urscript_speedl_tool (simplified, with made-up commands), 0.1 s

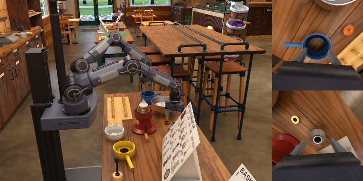R 228 764 1433, 0 100 0, 81 0 -58, 89. L 81 746 1915, 0 100 0, -79 0 -61, 72. Base. Camera 1602, -1 37 93, 100 2 0

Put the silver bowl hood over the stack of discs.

right: speedl(in_tool([0.000, 0.000, 0.000, 0.00, 0.00, 0.00]), a=5)
right: rq_move(49)
left: speedl(in_tool([0.005, 0.001, 0.046, 0.00, 0.00, 0.00]), a=5)
left: rq_move(88)
set_base([0.000, 0.000, 0.00])
